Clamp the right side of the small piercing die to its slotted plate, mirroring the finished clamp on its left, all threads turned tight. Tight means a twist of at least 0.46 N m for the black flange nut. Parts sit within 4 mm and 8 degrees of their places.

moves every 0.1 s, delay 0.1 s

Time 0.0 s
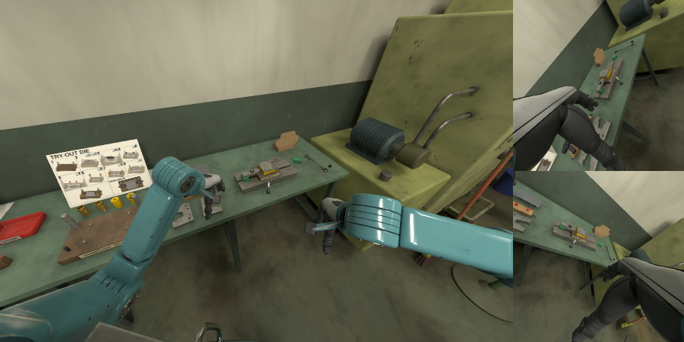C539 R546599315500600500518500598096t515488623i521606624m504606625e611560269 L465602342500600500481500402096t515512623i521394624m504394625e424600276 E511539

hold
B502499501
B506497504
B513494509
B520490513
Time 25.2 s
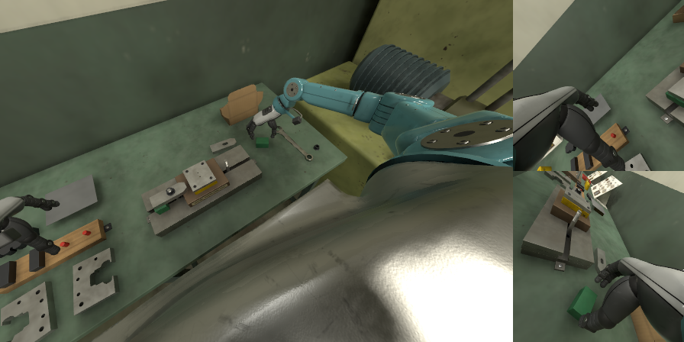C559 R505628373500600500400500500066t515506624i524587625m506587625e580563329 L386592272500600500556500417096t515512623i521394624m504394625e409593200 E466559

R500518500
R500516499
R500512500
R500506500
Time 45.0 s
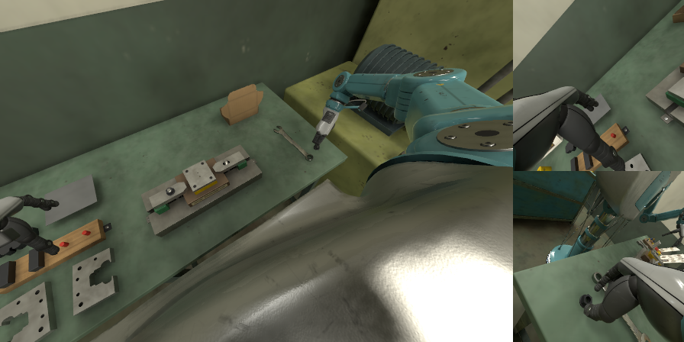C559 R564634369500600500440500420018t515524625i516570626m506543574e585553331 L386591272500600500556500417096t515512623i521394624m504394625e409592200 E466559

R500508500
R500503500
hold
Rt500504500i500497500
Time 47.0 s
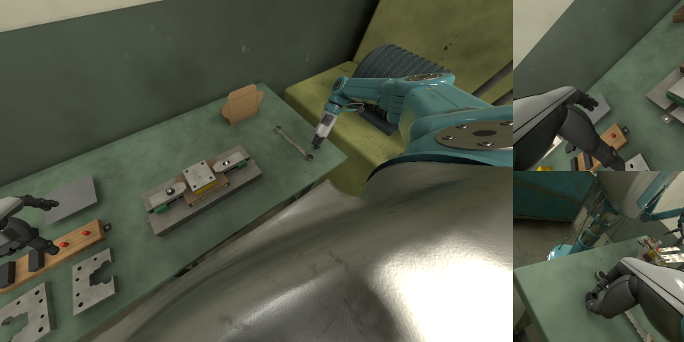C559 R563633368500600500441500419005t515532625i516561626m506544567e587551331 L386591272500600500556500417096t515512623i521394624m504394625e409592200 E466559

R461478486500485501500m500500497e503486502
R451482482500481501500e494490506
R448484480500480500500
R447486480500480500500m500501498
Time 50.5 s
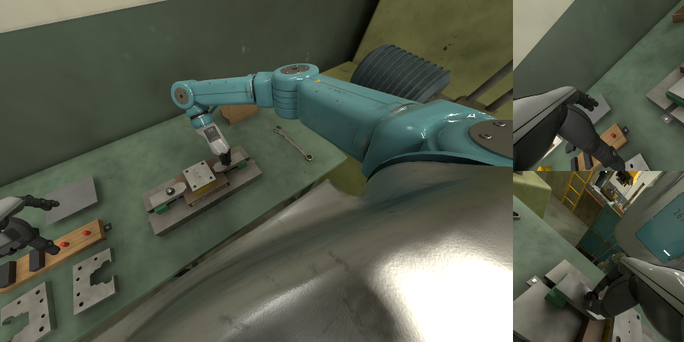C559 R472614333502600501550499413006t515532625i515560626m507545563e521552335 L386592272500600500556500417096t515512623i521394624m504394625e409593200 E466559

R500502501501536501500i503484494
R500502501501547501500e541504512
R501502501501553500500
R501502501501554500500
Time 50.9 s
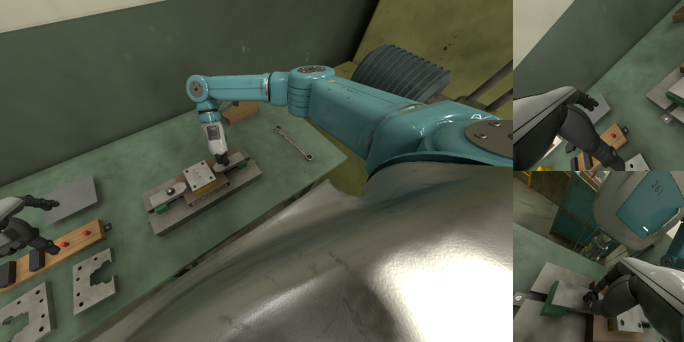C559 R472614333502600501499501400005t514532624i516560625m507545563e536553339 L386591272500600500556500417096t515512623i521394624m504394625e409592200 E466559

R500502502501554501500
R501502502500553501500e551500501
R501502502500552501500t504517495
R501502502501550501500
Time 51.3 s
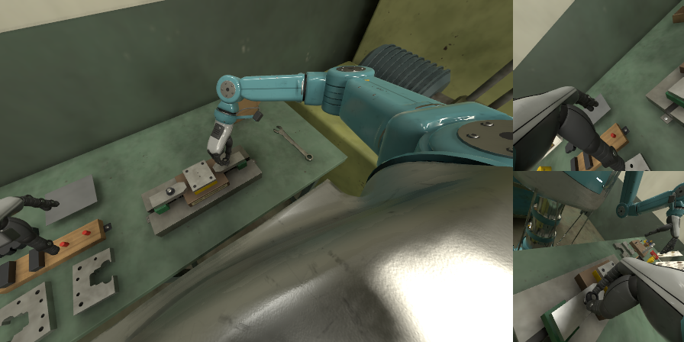C559 R472614334502600500423502436006t514532625i516560625m507545563e556553340 L386591272500600500556500417096t515512623i521394624m504394625e409592201 E466559

R502502501501547501500e533504493
R502502500500545501500e526519487
R501502500500546500500e518533481
R501502500501550500500e509536480
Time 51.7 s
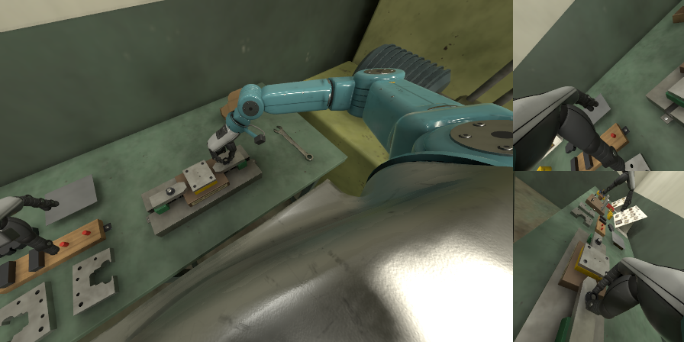C559 R472614334502600500400502498006t515531625i516560625m507545563e567560336 L385591272500600500556500417096t515512623i521394624m504394625e409592200 E466559

R501502501501553501500
R501502500501554501500
R501501500501554500500
R501501500501555500500e464528487
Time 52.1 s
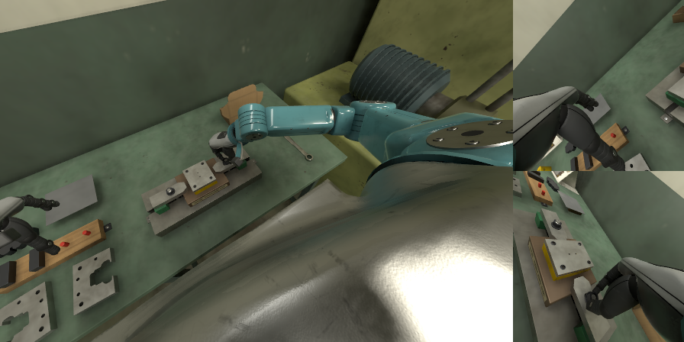C559 R472614334500600500427501569006t515531625i516560625m507545563e563573329 L386592272500600500556500417096t515512623i521394624m504394625e409592200 E466559

R501501500501549500500t502510497i501492497e462521490
R501501499500538500500t500501500i500499500
R500500499500525500500t500499500i500501500
Rt500498500i500501500
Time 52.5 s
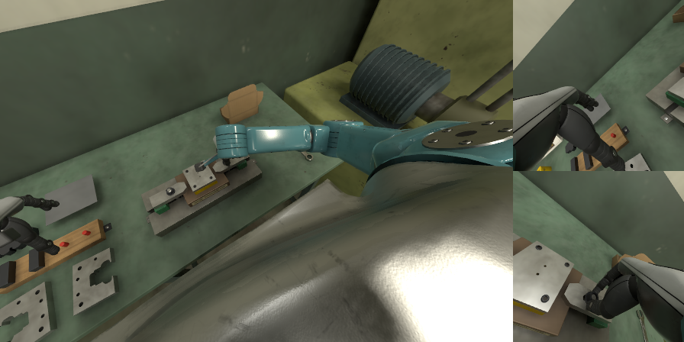C559 R473614334499600499472500596007t514530625i516561626m507545563e550580325 L386591272500600500556500417096t515512623i521394624m504394625e409592200 E466559

R500500500501503499500t501498500i500502500
R501500500t501498500i500502500
Rt501495500i500506500m500500502
Rt500497500i499506500m500499507
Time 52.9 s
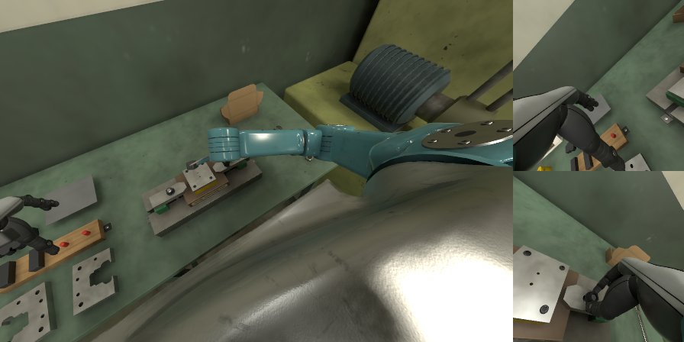C559 R473614334500600500478500598011t515528625i516563626m507545563e549580325 L386591272500600500556500417096t515512623i521394624m504394625e409592200 E466559

Ri499504500m500498508
Rm500499507
R500500500500494500500m500500502
R500499500499484500500m500500502
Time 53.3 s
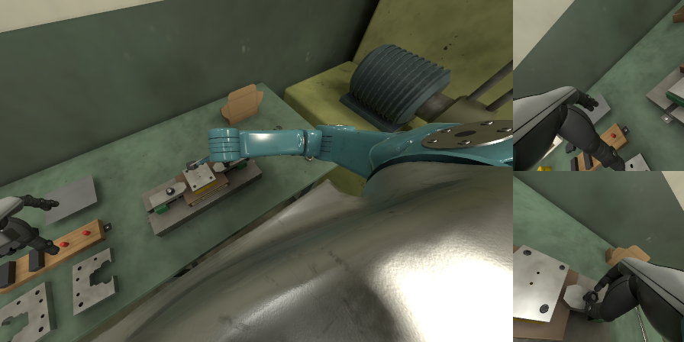C559 R473614334500600500477500597015t515525625i515568626m507543571e550580325 L386591272500600500556500417096t515512623i521394624m504394625e409592200 E466559

R500499501499470500500m500500502e527484512
R500499501500456501500
R500499500500447501500m500501502
R500499499499444500500
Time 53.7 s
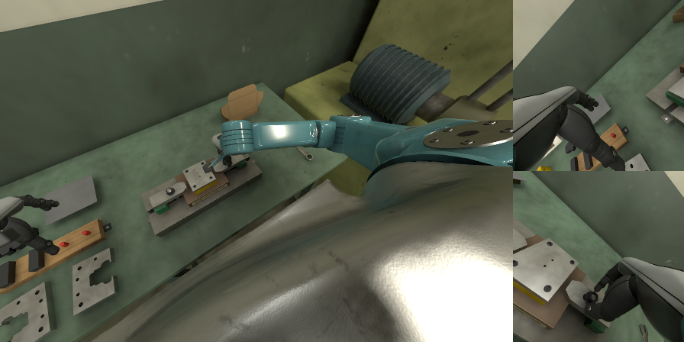C559 R473614334501600500433500574015t515525625i515568626m507543573e563571330 L386591272500600500556500417096t515512623i521394624m504394625e409592200 E466559

R500498500499446500500
R500498500499450501500e511467514
R500499500499454501500
R500499502499456501500
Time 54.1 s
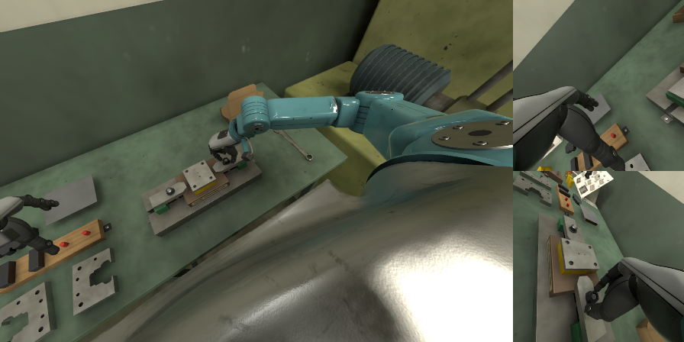C559 R473614333501600501400501506016t515525625i515568626m507544574e568559336 L386591272500600500556500417096t515512623i521394624m504394625e409592200 E466559

R499500501499455501500
R499499500499452501500
R499499500499448500500
R499499499499445500500
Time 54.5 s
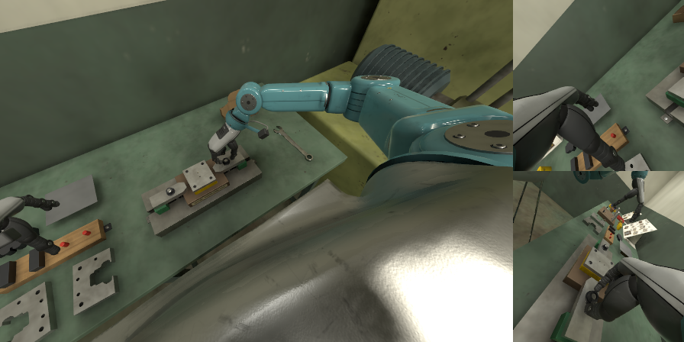C559 R473614334500600500425501434016t515525625i515568626m507544574e558558338 L386592272500600500556500417096t515512623i521394624m504394625e409592200 E466559

R499500499499444500500
R500501499500444500500
R500501499500443500500e445489498
R500501500500450500500t501504499i500497499
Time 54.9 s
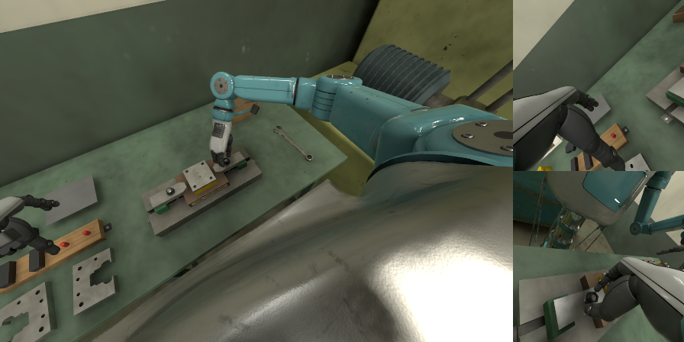C559 R473614333499600499487499401016t515525625i515568626m507544574e536556338 L386592272500600500556500417096t515512623i521394624m504394625e409593200 E466559

R500500500501462499500t501509498i501493498m500500499
R501501500501476499500t500504499i500498499m499500500
R500501500501489499500t500507499i500494499m500500499
R500500500t501510497i501491498m500500497
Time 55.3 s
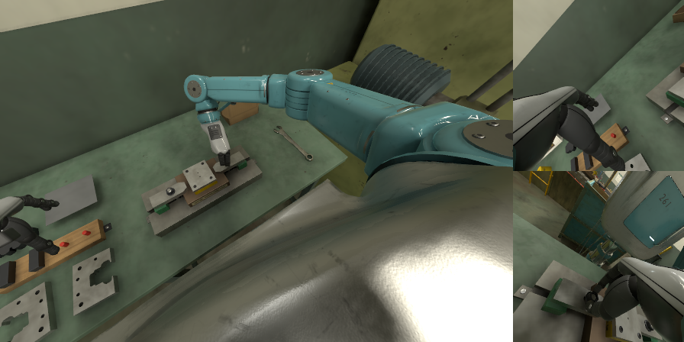C559 R473614334500600499535499406008t515531624i516564624m506544574e526554336 L386591272500600500556500417096t515512623i521394624m504394625e409592200 E466559

R500500500t501512496i501488497
Rt501513496i502488496m500500497
Rm500500497
R500500500500506500500m500500497
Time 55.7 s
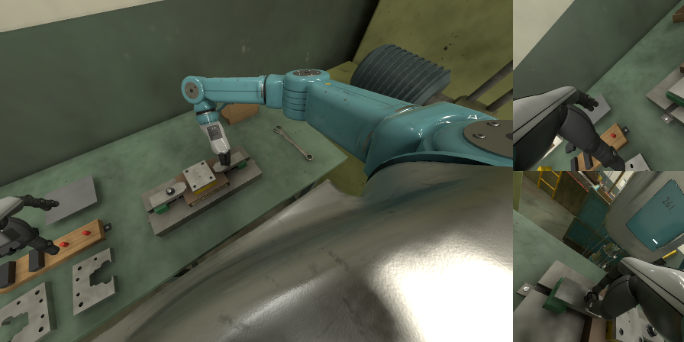C559 R473614334500600500536500407005t515533623i516562624m507544570e526554336 L386591272500600500556500417096t515512623i521394624m504394625e409592200 E466559

R500500500500516500500m500500497
R500500500500530500500m500500497e526502506
R501500500500545500500
R501500501500553500500m500500497
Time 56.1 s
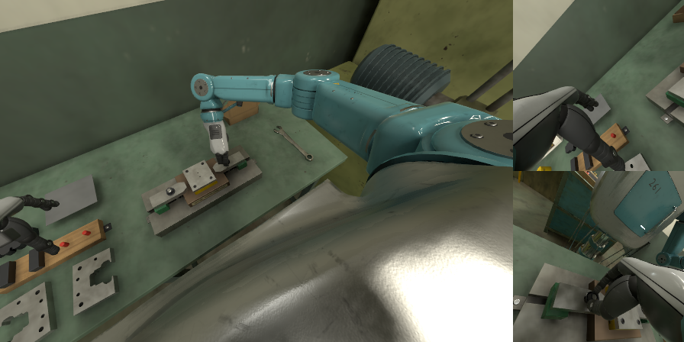C559 R473614334500600500495500400005t514533623i516562624m507544566e536556338 L386591272500600500556500417096t515512623i521394624m504394625e409592200 E466559

R501500501500556500500e555504503
R500500500500556500500
R500500500500556501500t503512497i501489497m500501498
R500501501500554501500
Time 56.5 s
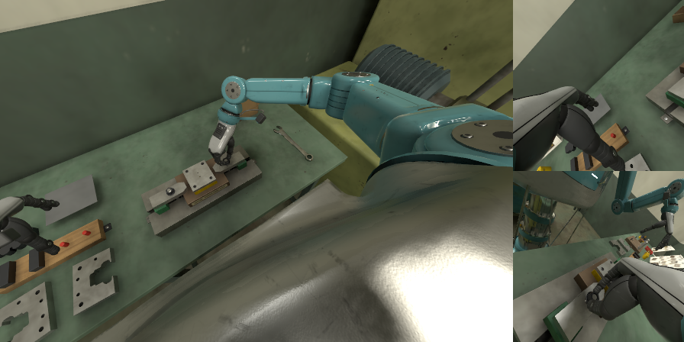C559 R473614334501600500417501444005t514533623i516562624m507544563e558557339 L386591272500600500556500417096t515512623i521394624m504394625e409592200 E466559

R500501500500551500500
R500501499500548500500e524513489
R500501499500547501500e516528483
R500501500500549500500
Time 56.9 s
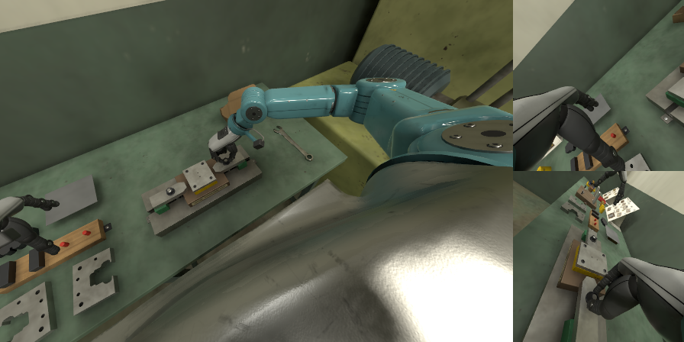C559 R473614333501600500400501502005t514533624i516562624m507545562e569561335 L386591272500600500556500417096t515512623i521394624m504394625e409592200 E466559

R500501501501552500500
R500501501501555500500
R500501501501557500500
R500501500501556500500t503511497i502490497
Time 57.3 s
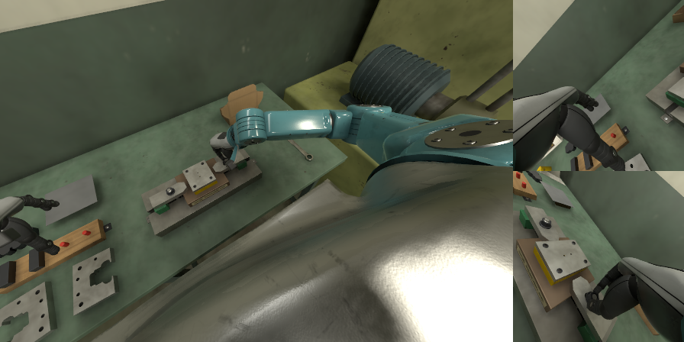C559 R473614334500600499431500573005t515533624i516562624m507545562e562574329 L386591272500600500556500417096t515512623i521394624m504394625e409592200 E466559

R500500500501547499500t501505499i501496499
R500500499500535499500t500499500i500501500
R500500499500520499500t500499500
Rt500498500i499502500
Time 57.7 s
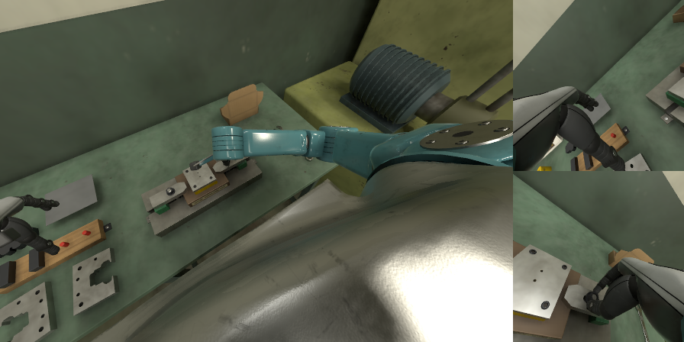C559 R473614334499600500477500597008t514531624i516563625m507545562e549582323 L386591272500600500556500417096t515512623i521394624m504394625e409592200 E466559

Rt501498500i500502500
Ri500502500
Rt500498500m500500501
R500500500500491500500t500497500i500501500m500499505
R500499500500480500500i499502500m500498507e518489509
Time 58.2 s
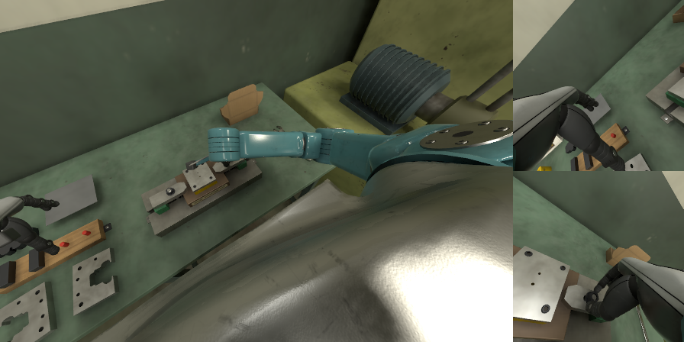C559 R473614334500600500473500596012t515528624i516565625m507544564e550581324 L386591272500600500556500417096t515512623i521394624m504394625e409592200 E466559

R500499501500465500500m500498508
R500499501500452500500m500500505
R501499500500445500500t500499500m499501504
R501499500499444500500i500500501m500500502
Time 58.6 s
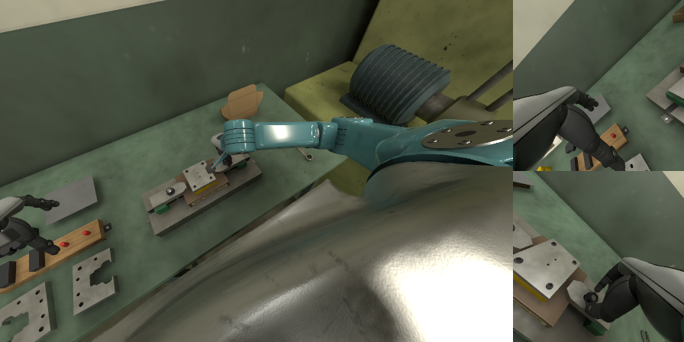C559 R473614333501600501421501561014t515526624i515568625m507543572e564572330 L386591272500600500556500417096t515512623i521394624m504394625e409592200 E466559

R500499500499446501500m500500502e519466516
R499499500499449501500m500501502e506460520
R500499501499452501500e495460520
R500498503499455501500
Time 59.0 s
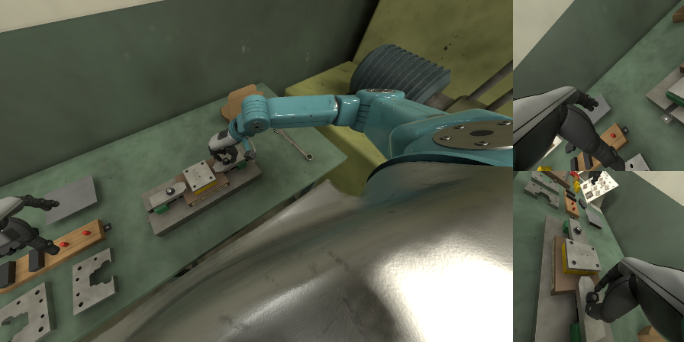C559 R473614333501600501401501490015t514526624i515568626m506544574e567556337 L386591272500600500556500417096t515512623i521394624m504394625e409592200 E466559

R500499502499456501500
R499500500499453500500
R499499500499449500500
R499499499499446500500
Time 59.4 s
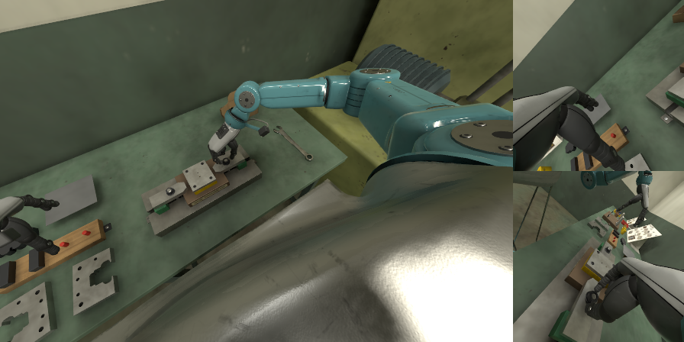C559 R473614334500600500430501429015t514526624i515568626m506544574e556555340 L386591272500600500556500417096t515512623i521394624m504394625e409592200 E466559

R499500499499444500500e447498501
R500501500500443500500
R500501500500444500500t500501501i500498500e445490496
R500502500501454499500t501502500i501496499
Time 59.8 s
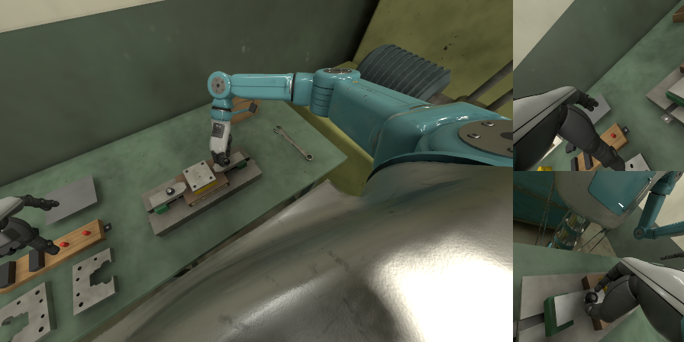C559 R473614334499600499494499400015t514526624i515568626m506544574e534554339 L386591272500600500556500417096t515512623i521394624m504394625e409592200 E466559

R500501500501466499500t501507499i501492498m500500498
R501501500501480499500t500504500i500495500m500499500
Rt500504500
R500500501t500499500i500501500m500500501
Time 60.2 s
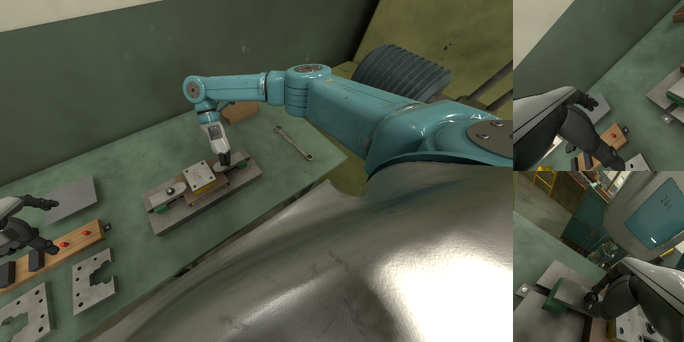C559 R473614334500600500536500407008t515530624i515562626m506543574e526552337 L386591272500600500556500417096t515512623i521394624m504394625e409592200 E466559

R499500500500500500500t501506498i501495498m500500499
Rt501511497i502489496m500500497
R500500500500501500500t502514496i502488496
R500500500500509500500t501514496i502487496m500500497
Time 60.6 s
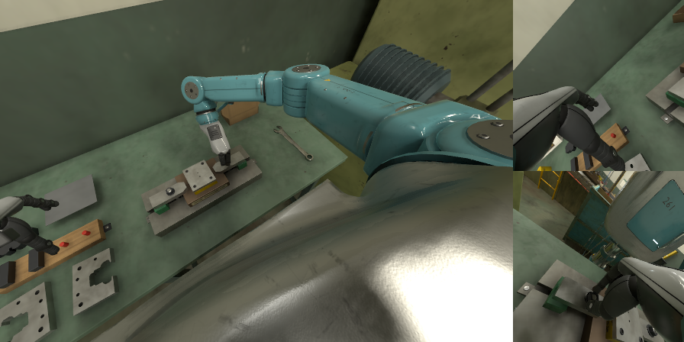C559 R473614334500600500536500407005t515532624i516561625m507543572e526552337 L386591272500600500556500417096t515512623i521394624m504394625e409592200 E466559

R500500500500520500500m500500497
R501500500500535500500m500500497e530501508
R501500500500548500500m500500497
R500500501500554500500t503513496m500500497
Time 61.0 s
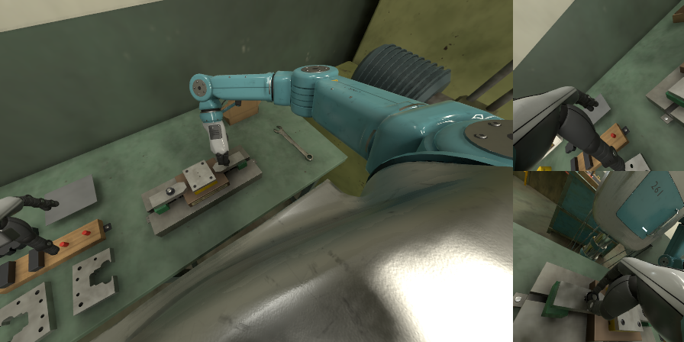C559 R473614334500600500499500400005t514532624i516561625m507543569e538553340 L386591272500600500556500417096t515512623i521394624m504394625e409592200 E466559

R500500501500556500500
R500500501500555500500m500500497e551498500
R500500500500553500500
R500501500500550500500
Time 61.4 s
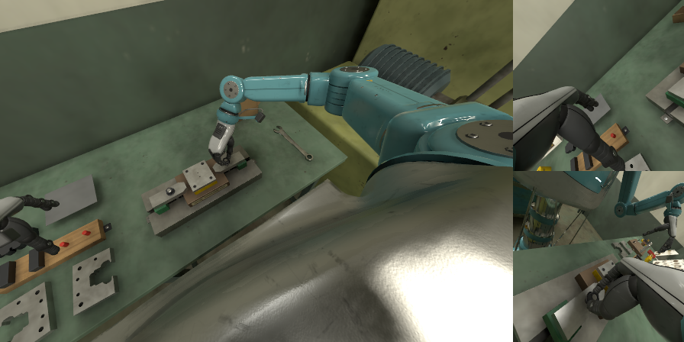C559 R473614334501600500421501439005t514532624i516561625m507543565e558553340 L386591272500600500556500417096t515512623i521394624m504394625e409592200 E466559

R500501500500546501500m500501498
R500501499500544501500e523512491
R500501499500544500500e517531484
R500501500500546500500e509537481
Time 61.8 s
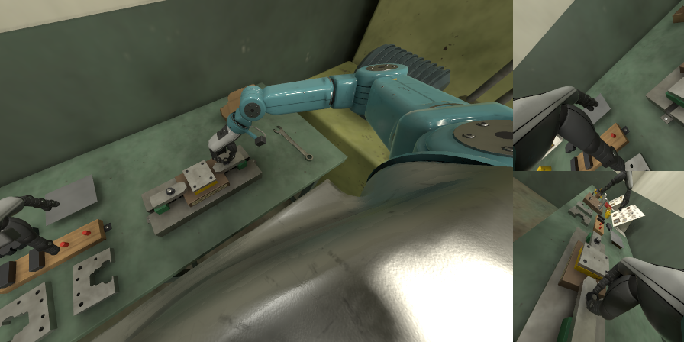C559 R473614333501600500400501500005t514532624i516561625m507544563e568558336 L386591272500600500556500417096t515512623i521394624m504394625e409592200 E466559

R500501500501550500500
R500500500501554500500
R499500501501556500500
R499501501501557500500t504513496
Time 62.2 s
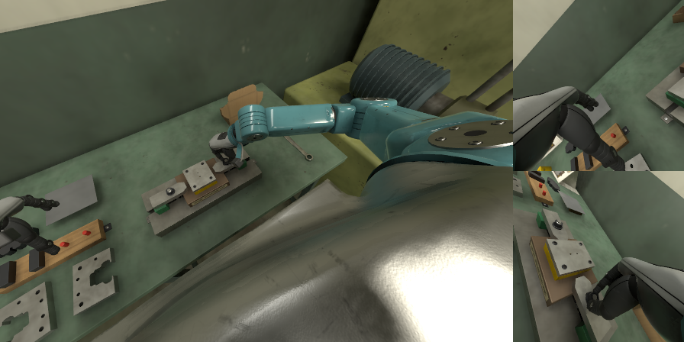C559 R473614334500600499421501562005t514532624i516561625m507544563e563572330 L386592272500600500556500417096t515512623i521394624m504394625e409592200 E466559

R500500499501549500500t502506498i501494498
R500500499500537499500t499500500i500501500
R500500499500523499500t499499500i500501500
Rt500499500i500502500
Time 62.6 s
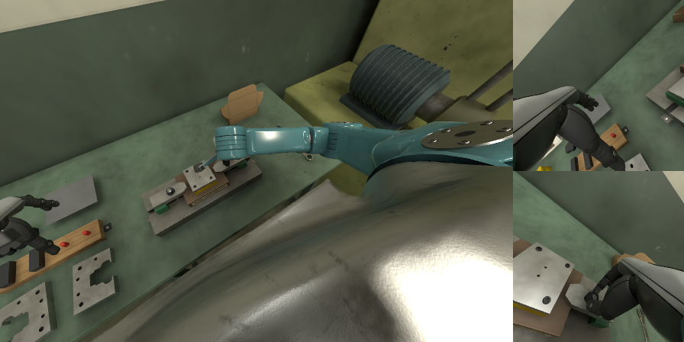C559 R472614334499600499476500597008t513531624i516562625m507544563e550581324 L386592272500600500556500417096t515512623i521394624m504394625e409592200 E466559

Rt501498500i500502500
R500500500500500499500t501497500i500503500
hold
Ri500502500m500499504
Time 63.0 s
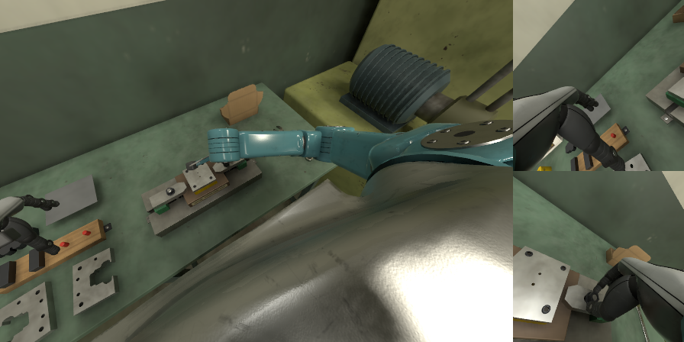C559 R472614334500600500478500598012t514528624i516565625m507544563e549581324 L386592272500600500556500417096t515512623i521394624m504394625e409592200 E466559

R500500500500494500500t501498500i500502500m500499507
R500499500500484500500i499502500m500499507e514491508
R500499500500471500500m500500506
R501499500500458500500m499500504
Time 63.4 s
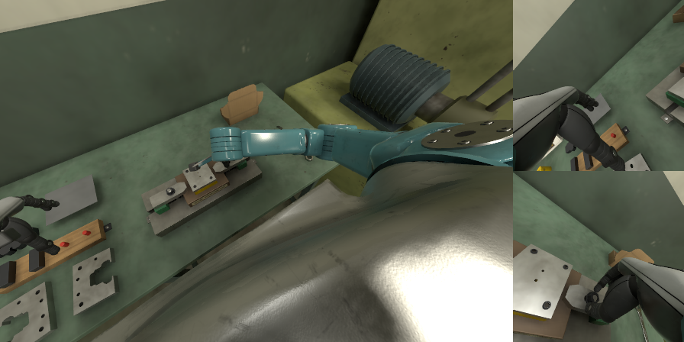C559 R472614334500600500456500590014t515526624i515567625m507543571e554577327 L386591272500600500556500417096t515512623i521394624m504394625e409592200 E466559

R501499500500451500500
R501499500499449500500m500500502
R500499500499449501500e524468514
R500499501499450501500
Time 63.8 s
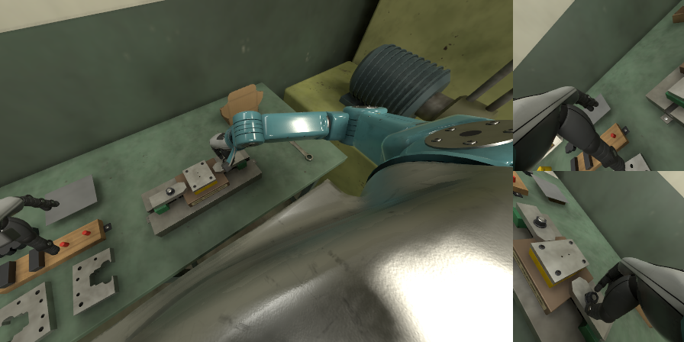C559 R473614333501600500411501546014t515526624i515568625m506543573e567566333 L386591272500600500556500417096t515512623i521394624m504394625e409593200 E466559

R500499501499451501500e503470514
R499499500499453501500e492469516
R500499502499455501500
R500500502499455500500
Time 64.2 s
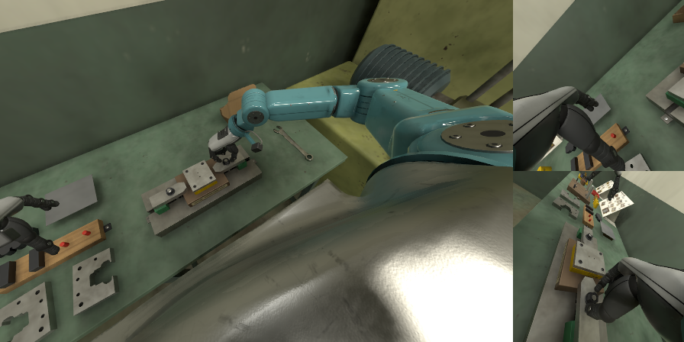C559 R473614334501600501405501470014t515526624i515568625m507543574e565555338 L386591272500600500556500417096t515512623i521394624m504394625e409592200 E466559

R499500500499453500500
R499499499499451500500
R499499499499450501500e456499503
R500501500500449500500
